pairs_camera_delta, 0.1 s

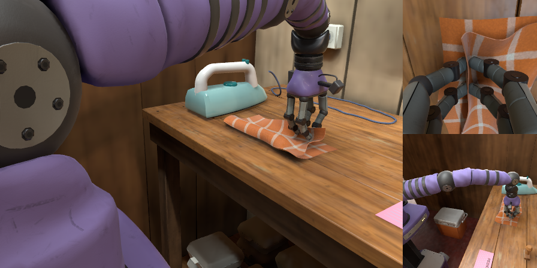R 242 -8 860, 6 91 40, -83 27 -48, 0, tips 19 -7 148, 18 7 148, -18 4 147, -18 -7 148. Camera 1137, 0 -93 -36

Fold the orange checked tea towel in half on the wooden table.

position x=+3 y=-1 z=+1 rotation rx=+0.4 ry=+0.3 rz=-0.6 thumb thumb_x=+0 thumb_y=+28 thumb_z=-17 index index_x=+0 index_y=-41 index_z=-28 middle middle_x=+0 middle_y=-36 middle_z=-25 ring ring_x=+0 ring_y=+40 ring_z=-27
